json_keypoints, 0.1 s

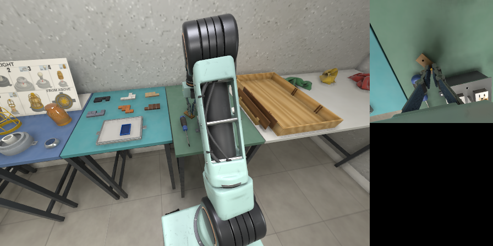R 563 -78 36, 0 0 -100, -9 -100 0, 8. Base. Camera -2 114 549, 68 -18 -71, -26 -97 0
{"arm": {"points": [562.6, -77.3, 156.4, 563.9, -63.8, 36.3, 561.3, -92.0, 36.5]}, "base": [0.0, 0.0, 0.000]}

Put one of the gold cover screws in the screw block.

{"arm": {"points": [562.6, -77.4, 155.4, 564.5, -57.1, 35.3, 560.7, -98.8, 35.5]}}
